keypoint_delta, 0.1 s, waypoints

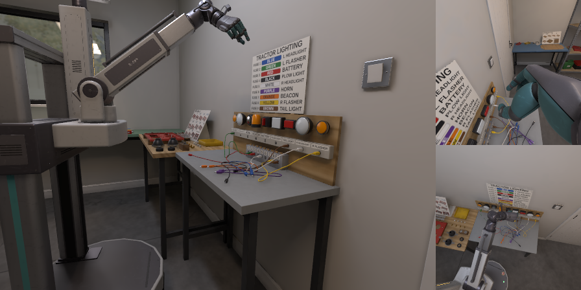R 112 -297 1009, 65 73 21, 28 2 -96, 18, tips 15 22 122, 15 74 123, 6 36 87, -9 31 78, -18 32 70. Base. Camera 1074, 0 17 99, 100 -2 0

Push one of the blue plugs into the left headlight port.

R509574505504508466487510474t500503500i500494500m500500499r500500499l500500501 B500500500
